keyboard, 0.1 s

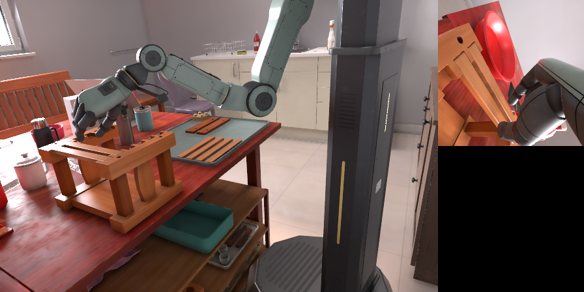R -367 238 774, -56 80 22, -53 -14 -83, 20, tips 19 29 148, 20 84 150, 8 52 89, -13 49 79. Base. Camera 469, -3 36 93, 100 9 0

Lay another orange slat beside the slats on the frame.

> d5 r4 w20 e4 thumb 0 -1 0 index 0 1 0
